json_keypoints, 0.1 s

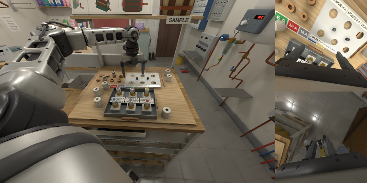R 405 -276 145, 0 0 -100, -24 -97 0, 32. L 479 370 111, 2 -2 -100, 81 -58 3, 105. Base. Head 38 41. Camera 107 51 398, 59 46 -66, 61 -79 0
{"right": {"points": [404.3, -276.0, 265.0, 410.8, -250.8, 145.1, 398.4, -301.1, 145.0]}, "left": {"points": [476.5, 372.2, 231.0, 529.4, 333.2, 112.6, 427.6, 406.3, 109.4]}, "base": [0.0, 0.0, 0.000], "head": [0.658, 0.721]}

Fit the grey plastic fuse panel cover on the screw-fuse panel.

{"right": {"points": [404.4, -276.0, 264.9, 410.8, -250.8, 145.0, 398.4, -301.0, 144.9]}, "left": {"points": [519.5, 372.8, 227.6, 567.5, 326.3, 109.9, 477.7, 413.6, 105.4]}}
